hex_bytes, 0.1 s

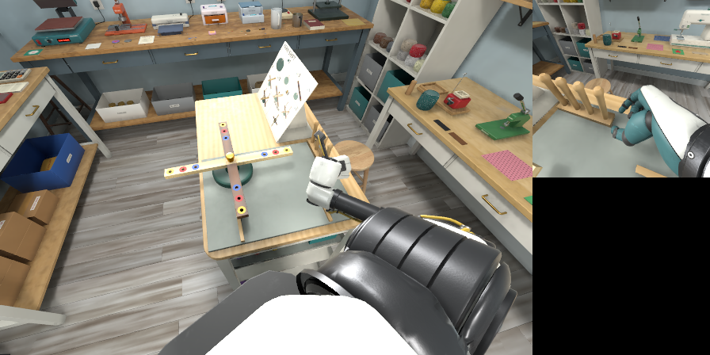R 229 592 526, -14 80 58, 97 -1 26, 17, tips 15 25 124, 15 70 125, 6 44 75, -10 40 67, -21 39 60. Base. Head -37 52. Camera 668, 0 78 62, 100 0 0

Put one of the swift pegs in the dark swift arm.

7FE821835800800800D36800800800800800800800800800800800800800800800800800800800800
